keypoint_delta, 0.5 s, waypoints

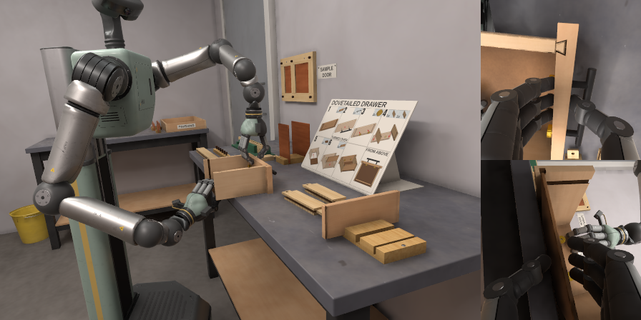R -102 330 1022, 56 -26 78, -16 -96 -21, 21, tips 0 -22 144, 23 17 146, 0 17 146, -23 17 147. L 31 256 1118, -6 100 -2, 96 6 26, 12, tips 0 16 144, 23 -13 146, 0 -13 146, -23 -13 146. Base. Camera 1141, -2 22 97, 100 7 0

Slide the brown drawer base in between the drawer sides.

R487503481500507501499498500t500500501i500503500m500502500r500502500 L500502500488499498511500504t500477489i500514494m500513495r500514494 B500500500
